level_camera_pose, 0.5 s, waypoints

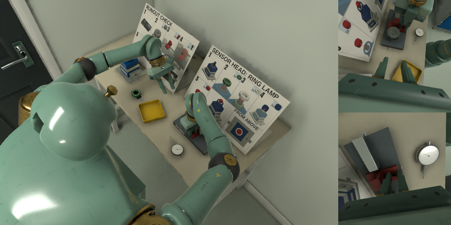R 107 930 562, 1 100 0, -84 1 -55, 16. L 0 834 732, 36 82 -45, -78 0 -63, 35. Base. Camera 1827, 0 81 58, 100 0 0
R527733391501600500416501445016 L500709433536582455422500437035 B500500500

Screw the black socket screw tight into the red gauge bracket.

R527733390501600500508500400016 L500708433536582455422500437035
